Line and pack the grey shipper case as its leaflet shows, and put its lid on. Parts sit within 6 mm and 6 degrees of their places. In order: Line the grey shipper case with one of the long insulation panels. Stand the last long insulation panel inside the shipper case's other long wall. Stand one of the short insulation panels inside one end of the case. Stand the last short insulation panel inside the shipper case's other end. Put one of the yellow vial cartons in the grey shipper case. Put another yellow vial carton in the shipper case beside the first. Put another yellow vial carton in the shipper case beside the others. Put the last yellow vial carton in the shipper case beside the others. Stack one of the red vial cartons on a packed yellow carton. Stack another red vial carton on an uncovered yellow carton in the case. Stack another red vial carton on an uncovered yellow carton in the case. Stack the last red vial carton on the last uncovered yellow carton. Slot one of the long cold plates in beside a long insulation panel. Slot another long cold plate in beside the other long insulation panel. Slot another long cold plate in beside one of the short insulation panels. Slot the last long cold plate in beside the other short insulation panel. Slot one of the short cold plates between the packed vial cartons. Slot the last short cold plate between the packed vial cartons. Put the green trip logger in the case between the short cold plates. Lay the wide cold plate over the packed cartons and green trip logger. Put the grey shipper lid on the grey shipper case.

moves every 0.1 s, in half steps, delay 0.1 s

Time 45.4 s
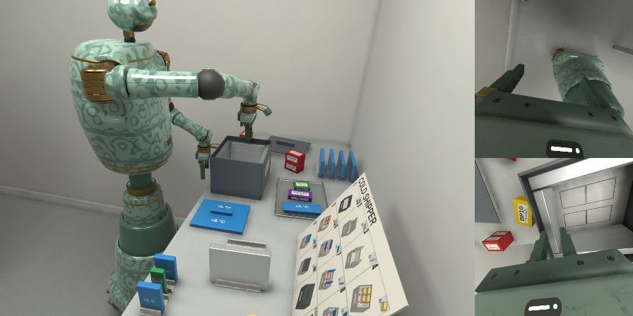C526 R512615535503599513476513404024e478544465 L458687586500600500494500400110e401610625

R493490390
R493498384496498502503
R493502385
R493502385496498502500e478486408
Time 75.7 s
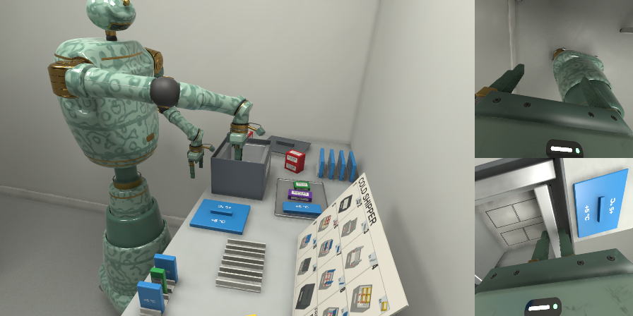C526 R501627494498599489478488403021e446551462 L447687587500600500477500403108e399610636

R501484502 L557416508500512500500
R500468503 L563408509500514500494
R498446501 L566404507500514500500
R494436495 L566402507500514500494
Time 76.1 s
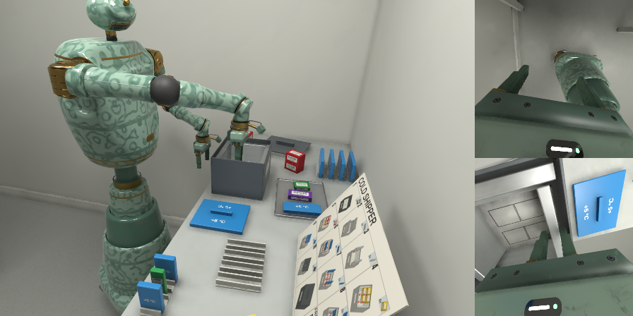C526 R502622495498599489478489403024e446547460 L459669588501600500468500405094e409606639

R475446469 L565404508500514500500
R453462440503500500500 L565404508500516500495
R440478423504500499500 L563404506501514502500
R435486419506500501500 L563404506501514502494e571460503
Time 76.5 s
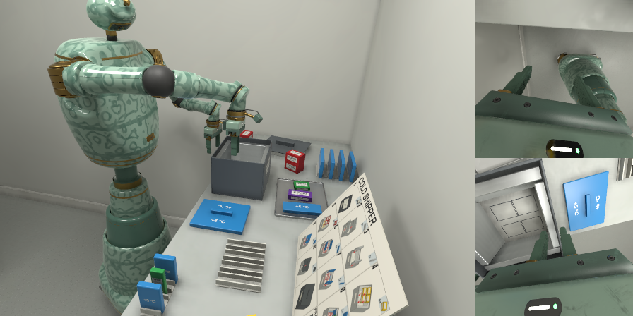C526 R495612487499599490478490403024e441539445 L473649590501600500458500409083e424598642

R435490419 L565406508498514501500e569458500
R434490417504500502500 L563412509498514501497e563456499
R432490416506500501500 L551452506500512500500e543476491
R434490417 L534496503500508500500e517504483
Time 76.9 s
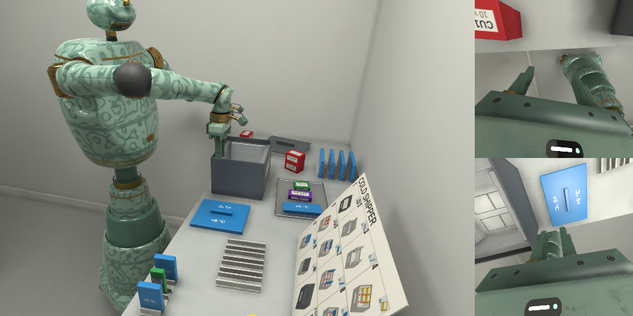C526 R482610470499600493478493403024e429536425 L486630592500600500449500414074e437591641

R432492418503500500500 L518512502500504500500
R432490418504500502500
R432490418506500501500
R434490417
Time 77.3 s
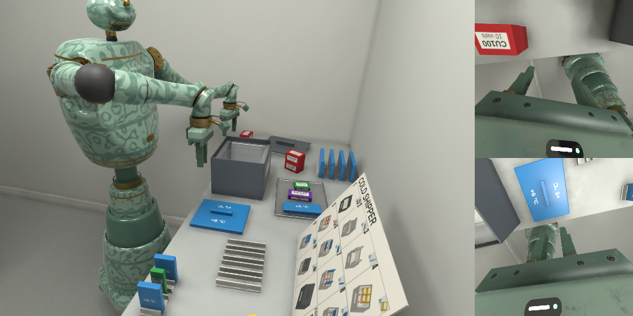C526 R468608453500600496478496402024e411536409 L489632592500600500447500415074e437592639

R435490419503500500500
R437490422504500502500
R444492432504500502500
R457494447
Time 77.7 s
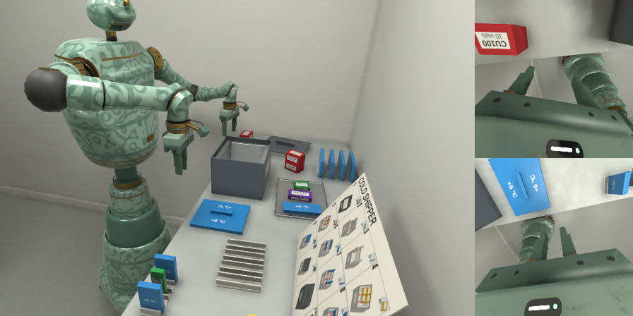C526 R455606436500600499478499402024e392538400 L489632592500600500447500415074e437592639

R476498470
hold
hold
hold
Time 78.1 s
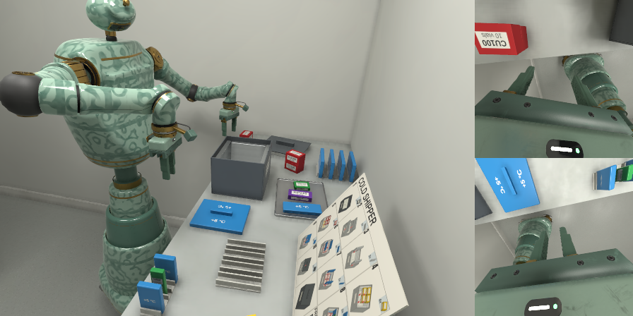C526 R451605431500600500479500402024e388538399 L489632592500600500447500415074e437592639

hold
B502499501
B506498503
B510496505
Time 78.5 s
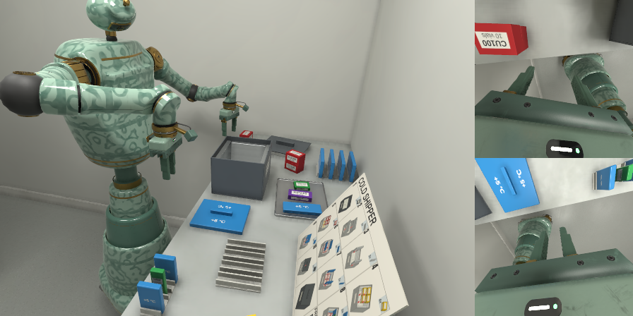C526 R451605431500600499479499402024e389538398 L489631592500600500447500415074e438592639

B514495507
B517493509
B520492510
B524490512
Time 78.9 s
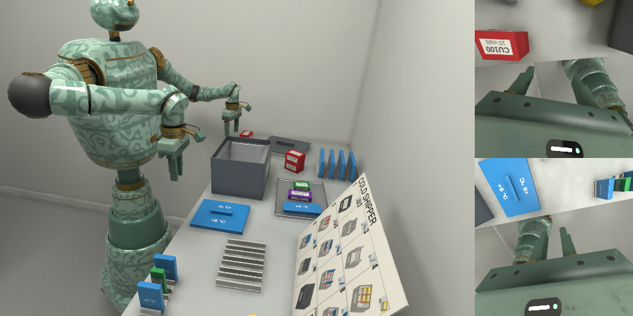C526 R459605429500600499481499402024e399538394 L494632591500600500449500414074e441592636

B526490513
B529489514
B529489514
B530488515
